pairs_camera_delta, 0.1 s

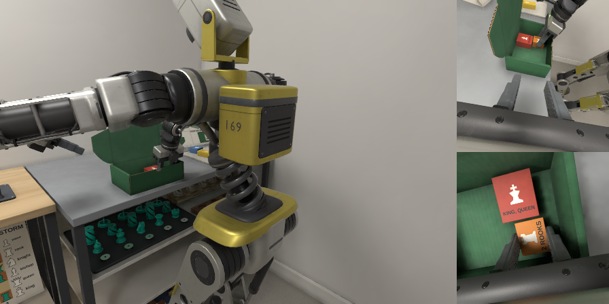R -253 81 1045, -25 84 47, 68 -19 70, 42. L -469 -11 803, 55 39 74, 73 22 -65, 40. Base. Camera 1217, 3 -96 -29

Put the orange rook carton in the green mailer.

R: position x=+0 y=+3 z=+1 grip=-10 | L: position x=+0 y=+0 z=+0 rotation rx=+0.0 ry=-0.1 rz=+0.0 | base forward=+0 left=+0 turn_left=+0.0
